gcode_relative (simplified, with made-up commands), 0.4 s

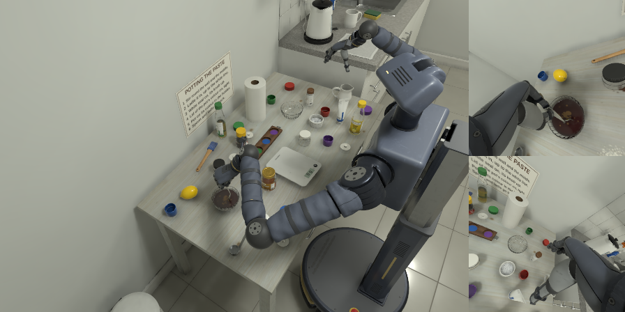R 440 -440 1108, 0 0 -100, 98 -21 0, 96, tips 15 -12 123, 21 106 124, 4 106 125, -13 107 122, -28 104 102. L 568 273 890, 2 -1 -100, -78 -62 -1, 0, tips 16 -40 123, 17 -50 125, 7 -45 63, -10 -43 56, -22 -42 51. Base. Camera -18 872 1957, 45 -51 -73, -80 -59 -7

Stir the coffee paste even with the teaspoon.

T2 G91 G1 X-14.7 Y15.8 Z1.6 A1.3 B1.5 C-0.3 S0.0
T2 M100 (thumb) -1.2 -0.1 0.0
